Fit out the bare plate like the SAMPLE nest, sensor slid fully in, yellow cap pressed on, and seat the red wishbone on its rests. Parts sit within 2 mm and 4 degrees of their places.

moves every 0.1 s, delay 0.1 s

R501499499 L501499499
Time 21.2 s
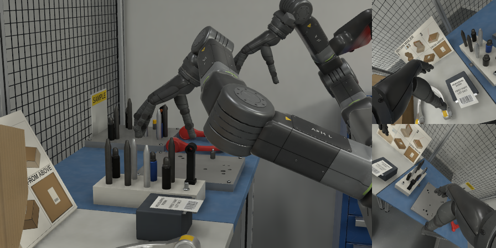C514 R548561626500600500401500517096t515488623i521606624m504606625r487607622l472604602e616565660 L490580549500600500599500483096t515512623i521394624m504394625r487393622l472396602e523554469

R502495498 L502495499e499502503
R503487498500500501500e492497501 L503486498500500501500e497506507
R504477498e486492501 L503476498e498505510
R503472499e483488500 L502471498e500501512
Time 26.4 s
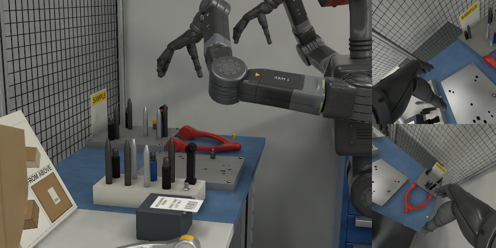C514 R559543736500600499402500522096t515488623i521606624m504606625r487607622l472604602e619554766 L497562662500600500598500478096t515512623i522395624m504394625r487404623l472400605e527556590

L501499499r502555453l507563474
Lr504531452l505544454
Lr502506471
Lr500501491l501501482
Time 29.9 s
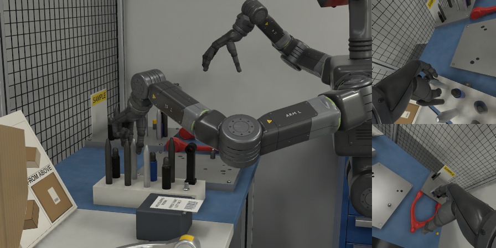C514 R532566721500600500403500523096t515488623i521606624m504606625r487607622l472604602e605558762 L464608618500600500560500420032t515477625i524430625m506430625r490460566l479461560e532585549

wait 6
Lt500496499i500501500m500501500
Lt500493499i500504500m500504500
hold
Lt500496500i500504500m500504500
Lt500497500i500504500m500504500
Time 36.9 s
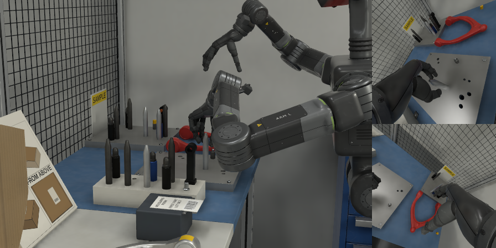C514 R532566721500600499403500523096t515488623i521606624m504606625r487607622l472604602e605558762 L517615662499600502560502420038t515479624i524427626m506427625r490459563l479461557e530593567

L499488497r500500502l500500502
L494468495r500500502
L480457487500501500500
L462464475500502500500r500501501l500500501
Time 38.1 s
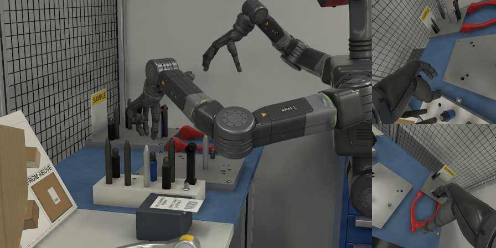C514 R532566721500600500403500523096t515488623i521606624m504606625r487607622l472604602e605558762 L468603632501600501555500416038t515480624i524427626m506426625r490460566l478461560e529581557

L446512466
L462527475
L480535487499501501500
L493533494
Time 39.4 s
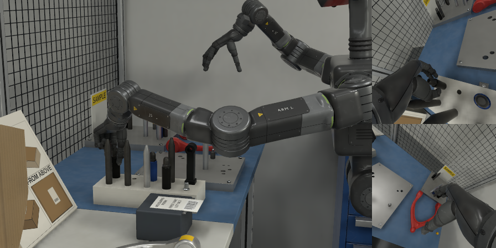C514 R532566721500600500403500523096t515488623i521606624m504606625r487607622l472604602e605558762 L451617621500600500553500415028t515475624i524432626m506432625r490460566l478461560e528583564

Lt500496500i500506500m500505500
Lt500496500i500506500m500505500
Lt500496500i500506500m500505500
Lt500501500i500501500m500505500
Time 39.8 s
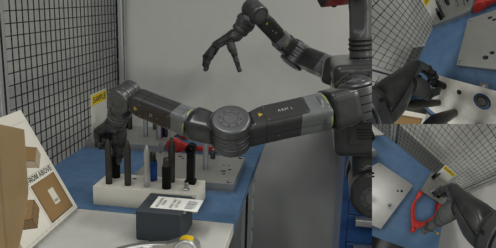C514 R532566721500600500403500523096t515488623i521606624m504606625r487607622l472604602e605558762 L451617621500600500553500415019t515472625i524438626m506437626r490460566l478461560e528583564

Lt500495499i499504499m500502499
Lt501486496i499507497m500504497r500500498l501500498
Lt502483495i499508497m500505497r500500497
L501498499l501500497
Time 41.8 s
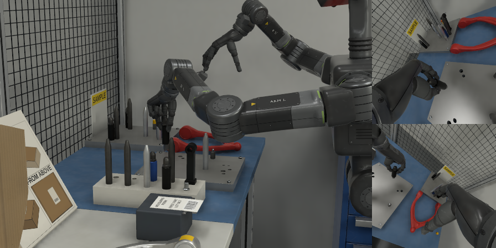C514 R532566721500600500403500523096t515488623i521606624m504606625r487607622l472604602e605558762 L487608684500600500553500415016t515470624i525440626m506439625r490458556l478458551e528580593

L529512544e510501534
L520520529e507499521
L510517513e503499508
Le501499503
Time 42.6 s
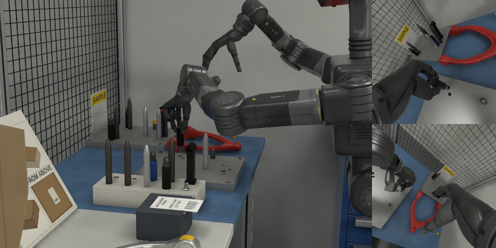C514 R532566721500600500403500523096t515488623i521606624m504606625r487607622l472604602e605558762 L496615697500600500553500415016t515470624i525440626m506439625r490458556l478458551e531580602

hold
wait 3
L501501499
L501504499e499497500
L501508499e499496499
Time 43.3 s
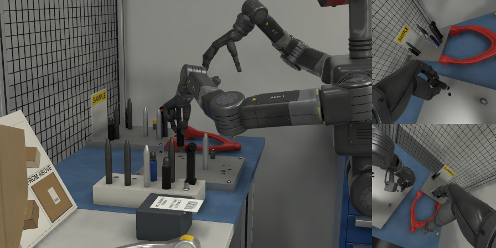C514 R532566721500600499403500523096t515488623i521606624m504606625r487607622l472604602e605558762 L496615698500600500553500415016t515470624i525440626m506439625r490458556l478458551e531580602

L500507499e499496499
L501506499e499497500
L501504499e499496500
L501503499e500497499
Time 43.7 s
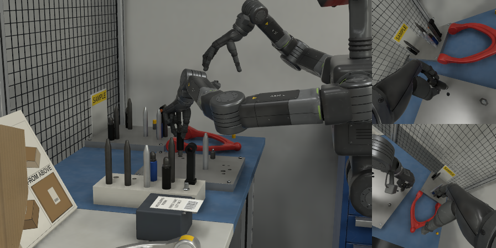C514 R532566721500600499403500523096t515488623i521606624m504606625r487607622l472604602e604558762 L496619698500600500553500415016t515470624i525440626m506439625r490458556l478458551e530579601

L501504498501500500500e499496499
L501507498
L501508498
L501507499
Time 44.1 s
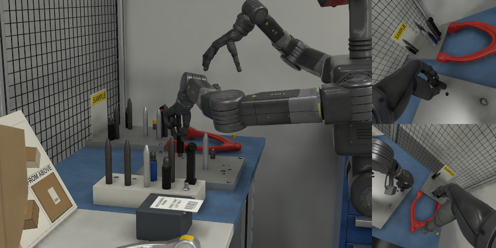C514 R532566721500600499403500523096t515488623i521606624m504606625r487607622l472604602e604558762 L496622698500600501553500415016t515470624i525440626m506439625r490458556l478458551e530579600

L501505499
L501502499
hold
hold
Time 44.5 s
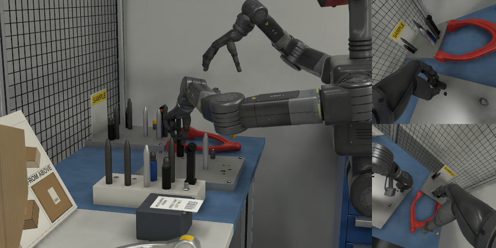C514 R532566721500600499403500523096t515488623i521606624m504606625r487607622l472604602e605558762 L496624698500600501553500415016t515470624i525440626m506439625r490458556l478458551e530580600

L501499499t502489497i498506498m500505498
Lt500501500i500501500m500501500
Li500499500m500499500
Lt500501500i500498500m500498500
Lt500501500i500498500m500498500
Lt500502500i500497500m500497500
Lt500509500i500490500m500491500r500500503l500501503
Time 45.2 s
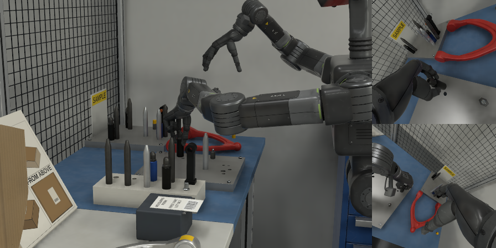C514 R532566721500600499403500523096t515488623i521606624m504606625r487607622l472604602e605558762 L496624698500600501553500415022t515473624i525437626m506436625r490458556l478458551e530580601

Lt500508500i500490500m500491500r500501504
Lt500505500i499492500r500503505l501502506
Lr500501505l500501503
Lr500500504l500500503
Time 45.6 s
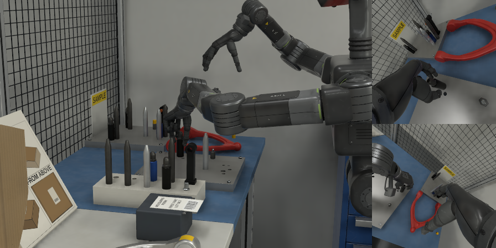C514 R532566721500600499403500523096t515488623i521606624m504606625r487607622l472604602e604558762 L496624698500600501553500415039t515480624i524426626m506427625r490460562l478460556e530580601

Lr500499503l500500502
L500487498r500500502
L500466496r500500502
L497450485l501500501
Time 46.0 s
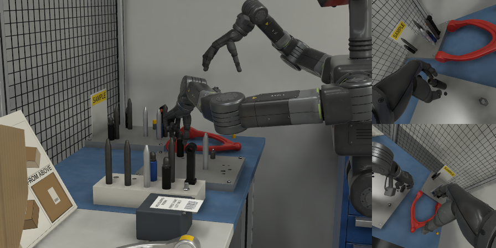C514 R532566721500600499403500523096t515488623i521606624m504606625r487607622l472604602e604558762 L496619697500600501553501415039t515480624i524426626m506427625r490460565l478460558e530578600

L494448468r500500501
L489459450i500501500e489482457
L486475437l500501501e490491446
L485491430e494500440
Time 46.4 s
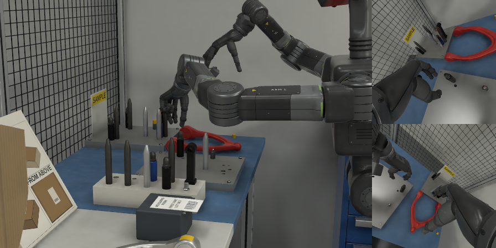C514 R532566721500600499403500523096t515488623i521606624m504606625r487607622l472604602e604558762 L492604681499600501553501415038t515480624i524427626m506427625r490460566l479460559e526571585

L485499429e499506439
L485501429e503505441
L485502428
L484501428
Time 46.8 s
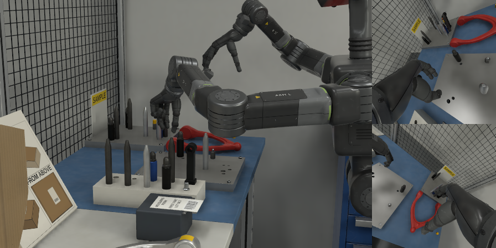C514 R532566721500600499403500523096t515488623i521606624m504606625r487607622l472604602e605558762 L486604654500600501553501415038t515480624i524427626m506427625r490460566l478461560e527573562

L484501428
L484501429
L485503429
L487511439e518504462
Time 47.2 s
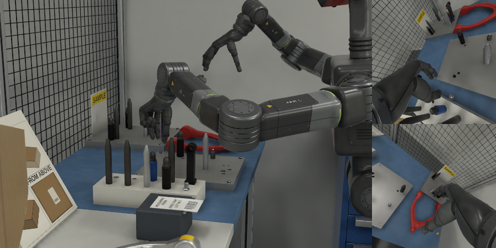C514 R532566721500600499403500523096t515488623i521606624m504606625r487607622l472604602e605558762 L480605627500600501553501415038t515480624i524427626m506427625r490460566l478461560e533576542

L491526458
L495534476499500500500
L499532491
L500521498
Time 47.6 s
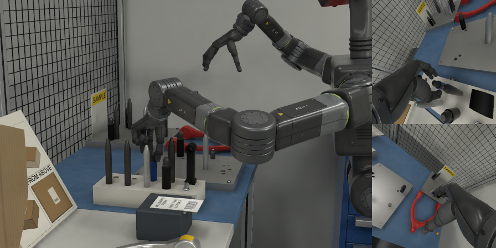C514 R532566721500600500403500523096t515488623i521606624m504606625r487607622l472604602e605558762 L477616615500600500553500415038t515480624i524427626m506427625r490460566l478461560e538580535

hold
hold
hold
Lt500497500i500504500m500503500
Lt500495500i500506500m500505500
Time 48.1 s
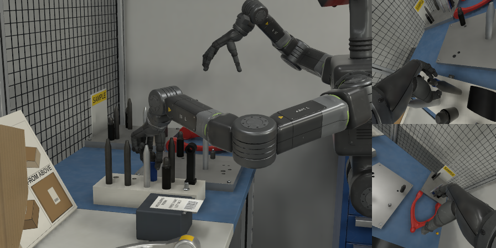C514 R532566721500600500403500523096t515488623i521606624m504606625r487607622l472604602e605558762 L477618615500600500553500415037t515480624i524428626m506427625r490460566l478461560e538581535

Li500506500
Lt500496500i500507500m500505500
Lt500496500i500507500m500505500
Lt500496500i500507499m500505500
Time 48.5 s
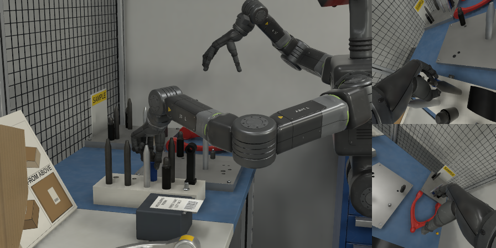C514 R532566721500600500403500523096t515488623i521606624m504606625r487607622l472604602e605558762 L477618615500600500553500415024t515474624i524436626m506434625r490460566l478461560e538581535

Lt500496500i500502499m500505500
Lt500496500m500505500
Lt500501500m500505500
Lt500496499i499504499m500502499
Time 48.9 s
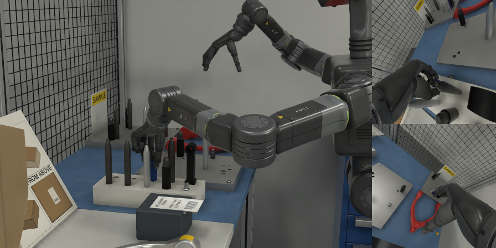C514 R532566721500600500403500523096t515488623i521606624m504606625r487607622l472604602e605558762 L477618615500600500553500415020t515472625i524437625m506438626r490460566l478461560e538581535

Lt501487496i499508498m500505497r500500498l500499498
Lt501483495i499508498m500506497r500500497l501500497
L501498499m500506497l501499497
L501490499i499508498m500507497r500500497l501499497
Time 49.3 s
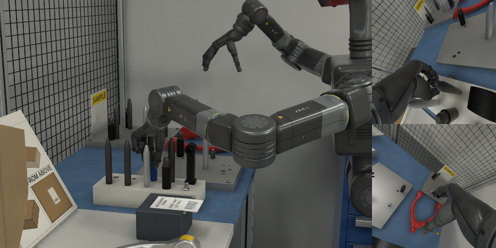C514 R532566721500600500403500523096t515488623i521606624m504606625r487607622l472604602e605558762 L477618615500600500553500415017t515471624i524439625m506438625r490460563l479461557e538581535

L502480500r500500497
L503467502500498500500t502483495i498509497m500508496l500500498
L508462505500494500500t502481494i498510497m499509496r500500497l500500498
L522466517500484500500t503479493i498511496m499510495l500500498
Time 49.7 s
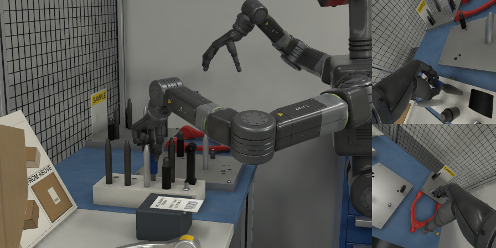C514 R532566721500600500403500523096t515488623i521606624m504606625r487607622l472604602e605558762 L478609616500600500555500417017t515471624i524439625m506439625r490460560l479460554e537577535

L537478528500473500500m499510496r500499497l500499498
L547494537500466500500l500499498
L548504538500464500500r500499498e486495526
L549511539500463500500e481498541
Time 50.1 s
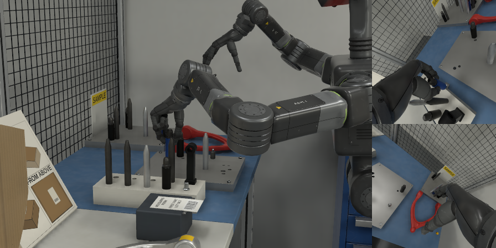C514 R532566721500600500403500523096t515488623i521606624m504606625r487607622l472604602e605558762 L494605628500600500583500445016t515470624i525439625m506439625r490459557l478459552e534574540

L548512538500463500500e479501553
L549512538500463500500m500509496r499499499l500499499e480505565
L549512538500463500500e483499572
L550512538500463500500e489488580
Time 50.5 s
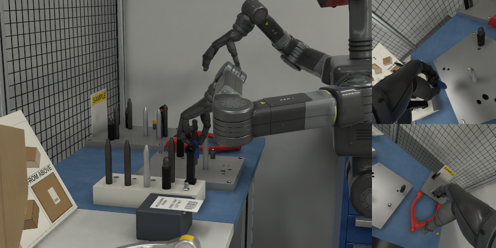C514 R532566721500600500403500523096t515488623i521606624m504606625r487607622l472604602e605558762 L512610643500600500599500490016t515470624i525439625m506439625r490458556l478458551e527575562

L548512537500464500500e495480579
L542510532500468499500e502478572
L533508525500474499500e506477558
L519504514500484499500e506482535
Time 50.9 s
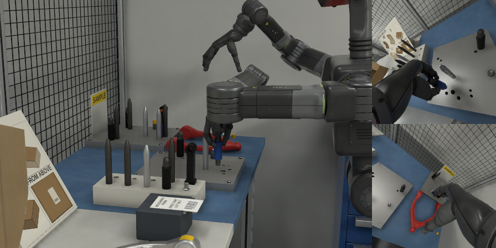C514 R532566722500600499403500523096t515488623i521606624m504606625r487607622l472604602e605558762 L528615656500600500595500532016t515470624i525439625m506439625r490458556l478458551e526567590

hold
hold
L500498498500500500500
hold
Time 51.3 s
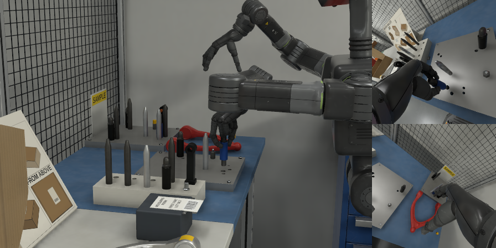C514 R532566721500600500403500523096t515488623i521606624m504606625r487607622l472604602e604558762 L530616658500600500593500538016t515470624i525439625m506439625r490458556l478458551e527565593

hold
hold
hold
hold
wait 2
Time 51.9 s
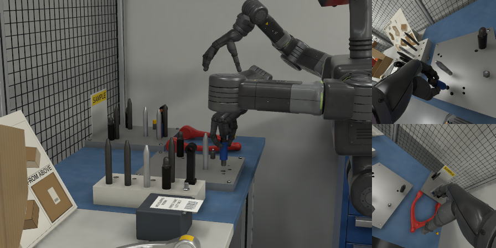C514 R532566721500600499403500523096t515488623i521606624m504606625r487607622l472604602e605558762 L530616658500600500593500538016t515470624i525439625m506439625r490458556l478458551e527565593

L501501499e500498501
L500505499e500496501
L500507499e500495501
L500508499e500494500
L501506499e501493502
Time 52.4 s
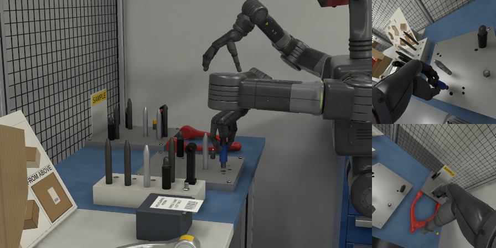C514 R532566721500600499403500523096t515488623i521606624m504606625r487607622l472604602e604558762 L530618658500600500593500538016t515470624i525439625m506439625r490458556l478458551e527563593

L501505499e501493502
L501504498501500501500e501494502
L502505497502500502500e500493499
L502507497e501494502
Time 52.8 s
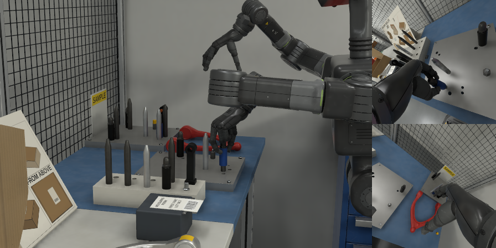C514 R532566721500600499403500523096t515488623i521606624m504606625r487607622l472604602e604558762 L530621658499600501593500538016t515470624i525439625m506439625r490458556l478458551e527561594

L501508498e501494502
L501508499e501495503
L501505499e501493502
L501502499e501494502
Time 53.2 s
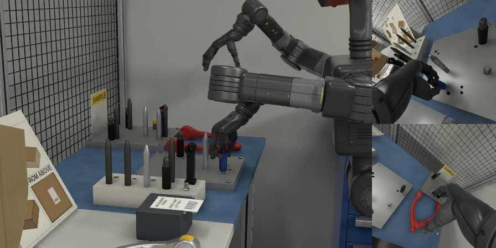C514 R532566721500600499403500523096t515488623i521606624m504606625r487607622l472604602e604558762 L530625657498600502593501538016t515470624i525439625m506439625r490458556l478458551e528559595

hold
hold
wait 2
L501500499t502484496i498509497m500507497r500499500
Lt501495499i499503499m500502499
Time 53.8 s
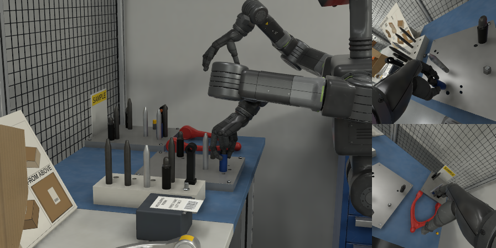C514 R532566721500600499403500523096t515488623i521606624m504606625r487607622l472604602e605558762 L530625658498600502593501538018t515471624i524439625m506439625r490457556l478458551e528558595

Lt500501500i500499500m500499500r500501500
Lt500501500i500499500m500499500r500501500
Lt500502500i500498500m500498500
Lt500502500i500498500m500498500
Lt500505500i500493500m500493500r500500501l500501501
Lt500506500i500491500m500492500r500502503
Lt500504500i499493500r500501506l501502505
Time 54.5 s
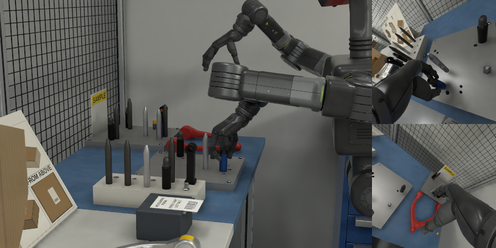C514 R532566721500600499403500523096t515488623i521606624m504606625r487607622l472604602e605558762 L530626658498600502593501538027t515475624i525433626m506433625r490459557l478458551e528558595

Lr500501504l501501503
Lr500500503l501501506
Lr500500502l500501504
L500495498r500500502l500501504
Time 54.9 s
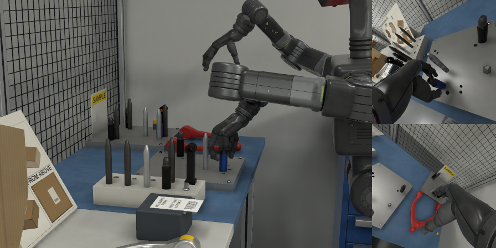C514 R532566721500600499403500523096t515488623i521606624m504606625r487607622l472604602e605558762 L530626658498600502593501538035t515478624i524428626m506429625r490460562l479460556e528558595

L499479497r500500502e502482498
L497460495r500500502e504463492
Re500500500 L491447488500499500500r500500502e506452483
L483446478500498500500r500500502e508451471
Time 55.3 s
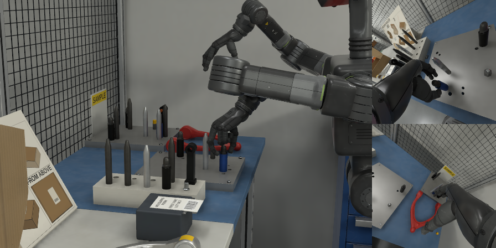C514 R532566721500600499403500523096t515488623i521606624m504606625r487607622l472604602e604558762 L529616656498600502593501538035t515478624i524428626m506429625r490460565l478461559e529547592

L472456466500496499500e506462458
L464468456500495499500e508467452
L459479452500495499500e507479450
L458483451499495500500e507487451
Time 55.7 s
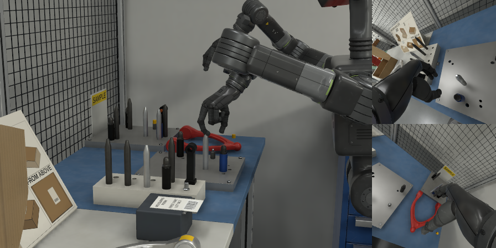C514 R532566721500600499403500523096t515488623i521606624m504606625r487607622l472604602e604558762 L518601643499600502591500542035t515478624i524428626m506429625r490460566l478461559e532534574

L458486451499494500500
L457486450499494500500
L458489450499494500500
L460494452499495500500e507505465
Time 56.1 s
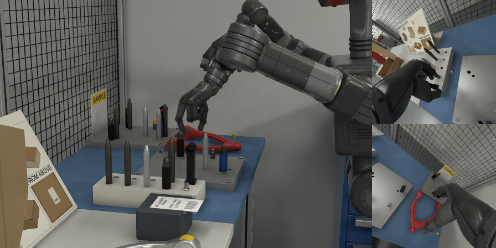C514 R532566721500600499403500523096t515488623i521606624m504606625r487607622l472604602e605558762 L501596624500600501587500549035t515478624i524428626m506429625r490460566l478461559e535534557

L470510464500496500500
L484526479
L495531492
L499524498
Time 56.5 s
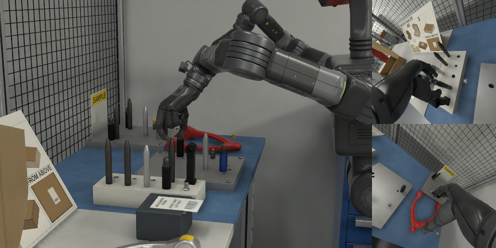C514 R532566721500600500403500523096t515488623i521606624m504606625r487607622l472604602e605558762 L491601612500600501585499553035t515478624i524428626m506428625r490460566l478461559e535539550

L501513500
hold
hold
hold
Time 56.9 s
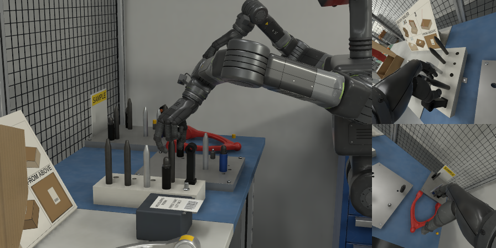C514 R532566721500600500403500523096t515488623i521606624m504606625r487607622l472604602e605558762 L491606612500600501585500553035t515478624i524428626m506428625r490460566l478461559e534541550

hold
Lt500497500i500503500m500503500
Lt500495500i500506500m500505500
Lm500505500
Lt500496500i500506500m500505500
Lt500496500i500506500m500505500
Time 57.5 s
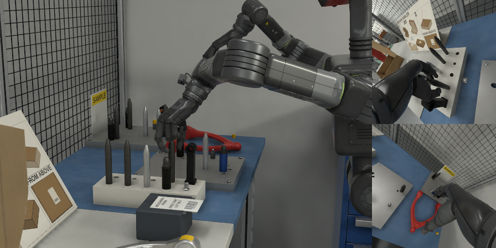C514 R532566721500600499403500523096t515488623i521606624m504606625r487607622l472604602e605558762 L491606612500600501585500553026t515474624i524434626m506433625r490460566l478461559e534541550

Lt500496500i500506500m500505500
Lt500496500i500506500m500505500
Lt500496500i500506500m500505500
Lt500496500i500506500m500505500
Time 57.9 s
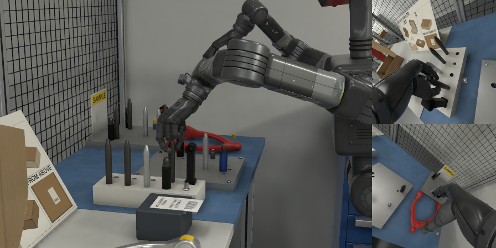C514 R532566721500600500403500523096t515488623i521606624m504606625r487607622l472604602e605558762 L491606612500600501585500553015t515470624i524440626m506439625r490460566l478461559e534541550

Lt500501500i500501499m500505500
Lt500494498i499504498m500502498r500500499
Lt501487496i499506497m500504497r500500497l501499498
L501498499i499505498
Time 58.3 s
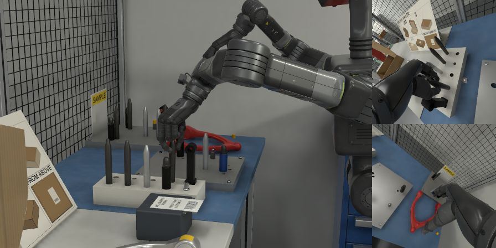C514 R532566721500600500403500523096t515488623i521606624m504606625r487607622l472604602e605558762 L491606612500600501585500553012t515470624i524443625m506442625r490460566l478461559e534541550

L501490499r500500497l501499497
L501480500i498506498r500500497
L501471506t501488497m499505498l500500498e504485505
L502470515500502500500t501487496i498507498m499506498r500500497l500500498e502484514
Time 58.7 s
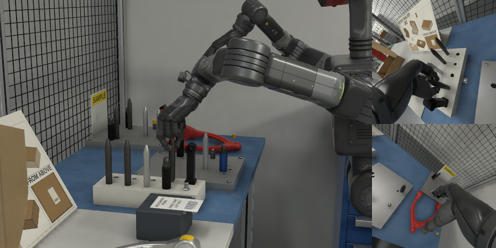C514 R532566721500600500403500523096t515488623i521606624m504606625r487607622l472604602e605558762 L491602612500600501585500553011t515468624i524443625m506442625r490460562l479460556e535538551

L505479536500505500500t502485495i498508497m500507497l500500498e496488531
L507492554500507500500m500507497r500499497l500499498e491495545
L508503567500509500500t502485495i499509497r500499497l500499498e489501556
L508505569500509500500l500499498e492503559
